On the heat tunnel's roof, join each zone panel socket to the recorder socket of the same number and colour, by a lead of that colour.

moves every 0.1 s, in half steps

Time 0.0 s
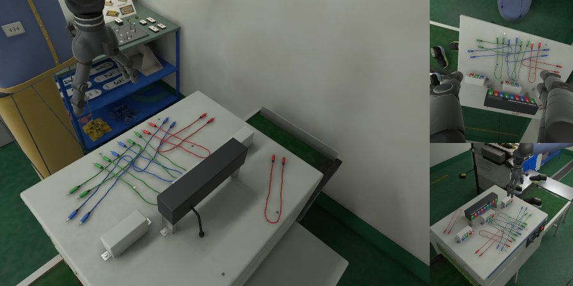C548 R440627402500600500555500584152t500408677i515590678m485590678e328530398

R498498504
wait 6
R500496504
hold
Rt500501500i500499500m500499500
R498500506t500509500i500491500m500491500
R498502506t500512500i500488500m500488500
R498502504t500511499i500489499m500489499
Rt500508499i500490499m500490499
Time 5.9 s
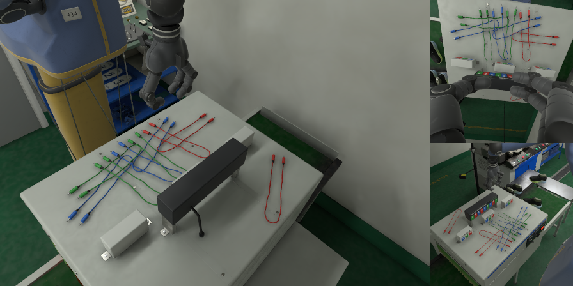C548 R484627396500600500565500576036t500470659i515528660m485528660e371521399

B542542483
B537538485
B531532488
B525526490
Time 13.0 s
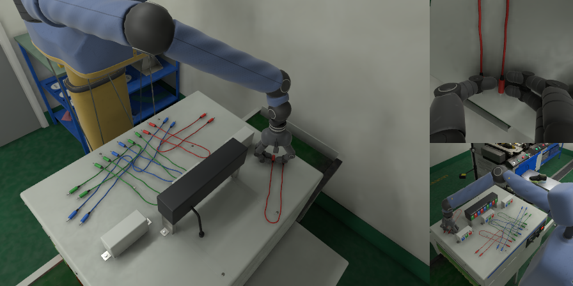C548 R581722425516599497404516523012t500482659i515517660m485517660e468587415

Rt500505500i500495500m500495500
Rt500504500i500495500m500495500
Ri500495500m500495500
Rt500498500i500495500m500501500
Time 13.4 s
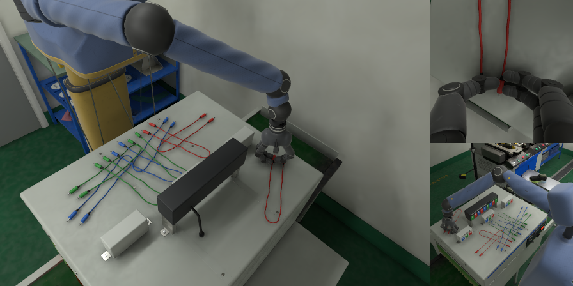C548 R581722425516599497404516523004t500485659i515512660m485512660e468587415

Rt500503498i500497499m500497499
Rm500497498
hold
hold
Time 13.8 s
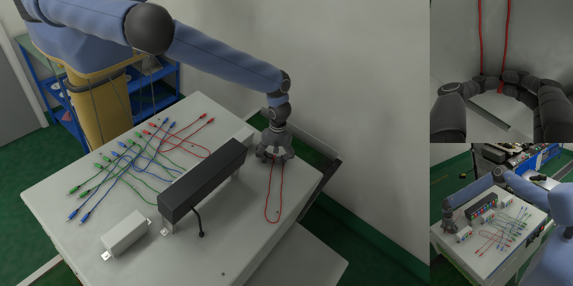C548 R581722425516599497404516523004t500485659i515510660m485512660e468587415

R498478502m500497499
R498456504500502500500
R500424504500510502500
R500404504500520502500t500504497i500497498m500496498
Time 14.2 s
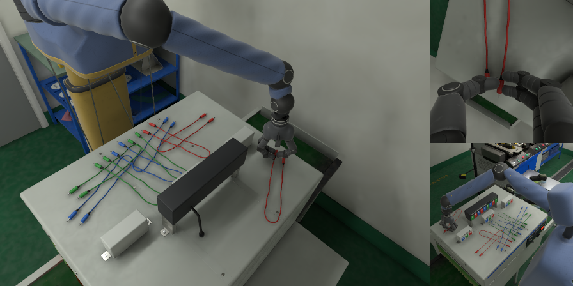C548 R581712425515599496405516528003t500485659i515510660m485512660e467582415

R500388504500528502500
R498384504500536504500t500505497m500495498
R486386502502544506500e497450520
R472390501502550506500t500506497i500496498e486450510
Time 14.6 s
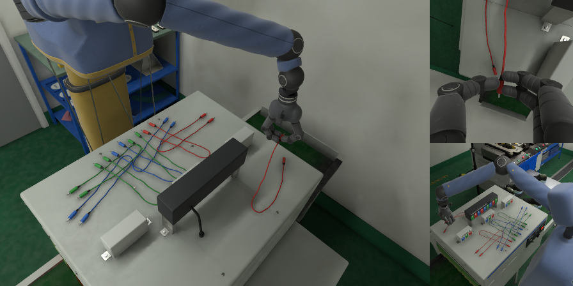C548 R579688425512599493417514554003t500485659i515510660m485512660e464570417

R446406493502552504500e470456487
R422426490502554504500t500507496i500495497m500494497e455466469
R402454483504558506500e445484451
R392476483504560506500t500508495i500494497m500493496e441490448
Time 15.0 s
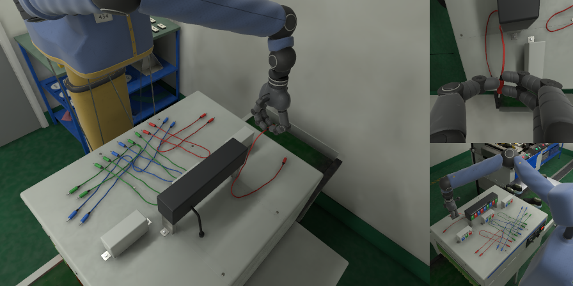C548 R562675422507599491444511582003t500485659i515510660m485512660e453561410

R387490481506562504500e435478452
R386496483506564504500e431480452
R388496483506564504500t500510495m500492496e429478456
R388500483506562504500i500493496e429482458
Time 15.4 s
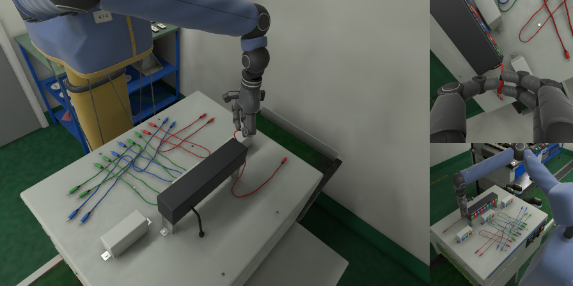C548 R538674417502600493486507599003t500486659i515510660m485512660e437556398

R388498483506560504500t500511494m500491495e419494450
R384500483506560504500e412510442
R385500481506556502500t500511493i500491495m500490495e409512444
R387504479506554502500e407492458
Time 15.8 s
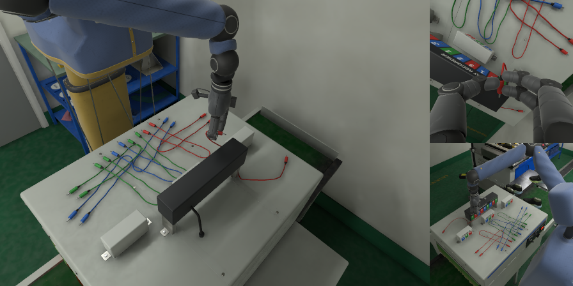C548 R514674413500600497528503596003t500486659i515510660m485512660e417555387

R391516479504550500500t500512492m500489494e407496462
R401532479504546500500e415520458
R437562478504540500500t500513492i500490494m500488494e447552457
R473586475504536502500e483566464
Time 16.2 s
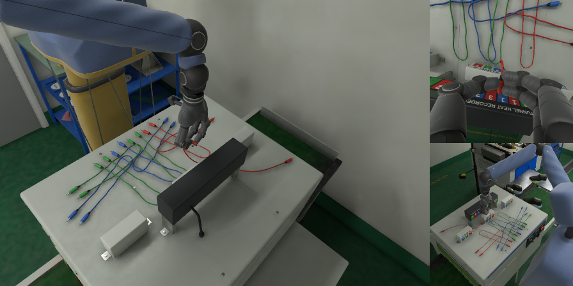C548 R497684407500600500557500582003t500486659i515510660m485512660e400557379

R503588480502524502500t500514491i500489494m500487493e513574474
R520568483500514500500e517566480
R518540488
R512518492t500515490i500489493
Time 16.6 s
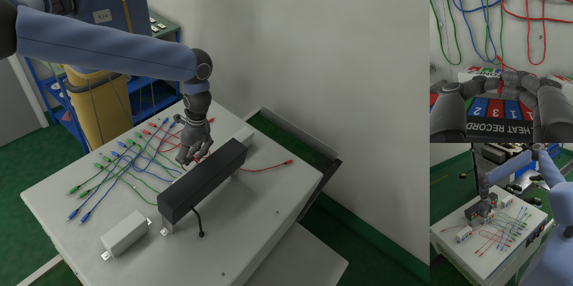C548 R500696403499600501565500576002t500486659i515510660m485512660e403570375

R506502496
R502498500t500516489i500488492m500486492
R502498500
hold
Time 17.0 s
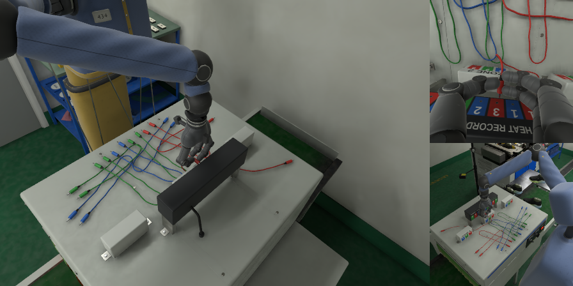C548 R501697402500600501564500576002t500486659i515510660m485512660e403570375

Rt500518488i500487492m500485491
hold
R500496504500502500500
R502496500t500519487i500486491m500483490
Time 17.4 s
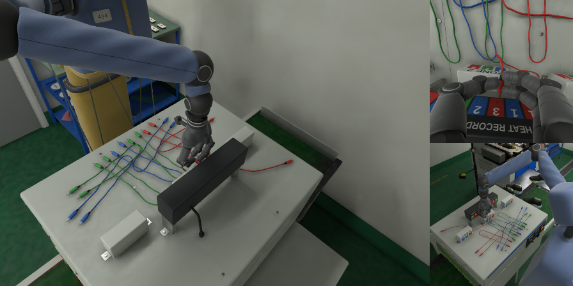C548 R501697402500600501565500576002t500486659i515510660m485512661e404570375

R504498496502502502500
R506500494502504504500
R508500494502504504500t500520486i500485490
R508498494502504504500
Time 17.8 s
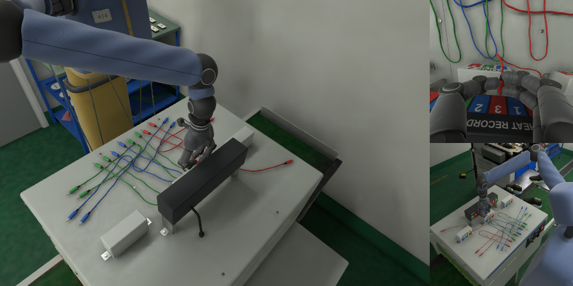C548 R503698400497600503567500574002t500486659i515510660m485512661e405571375

R508498496502502502500
R506498498
R506496496
R508496496
